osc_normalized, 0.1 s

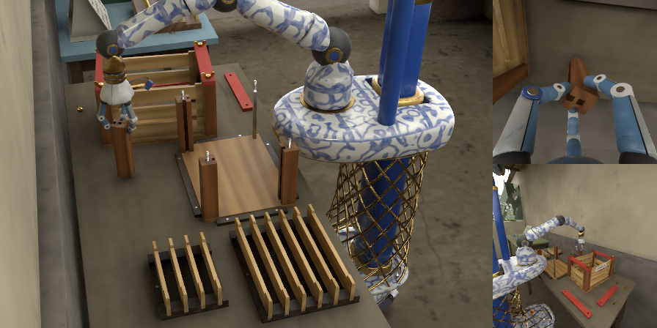R 660 -35 956, 0 0 -100, 41 91 0, 27, tips 0 -15 144, 24 10 147, -22 9 146. Base. Camera 716 1535 1953, -21 -78 -59, -97 26 0

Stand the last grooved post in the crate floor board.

[-0.017, 0.001, 0.121, -0.001, 0.000, -0.175, 0.82, 0.000, 0.000, 0.000, 0.000, 0.000, 0.000, 0.006, 0.005, -0.001, 0.000, 0.000, 0.000]
